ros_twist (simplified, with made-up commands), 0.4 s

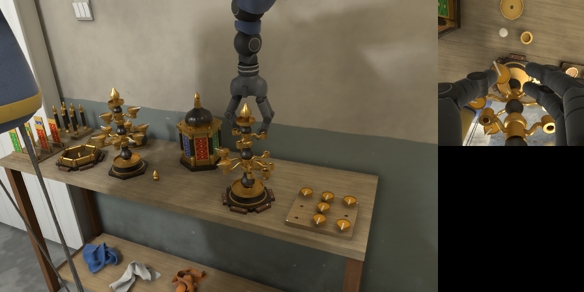R 734 -173 198, 2 1 -100, 38 -92 0, 36, tips 0 -30 177, 15 29 178, -15 29 178. Camera -69 -799 643, 65 62 -44, 67 -74 -6

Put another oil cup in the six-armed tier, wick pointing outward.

twist: {linear: {x: 0.068, y: -0.100, z: -0.010}, angular: {x: -0.01, y: 0.01, z: -1.23}}
gripper: {position: 0.037}
thumb: {thumb_x: 0.000, thumb_y: 0.000, thumb_z: 0.000}
index: {index_x: 0.000, index_y: 0.000, index_z: 0.000}
middle: {middle_x: 0.000, middle_y: 0.000, middle_z: 0.000}
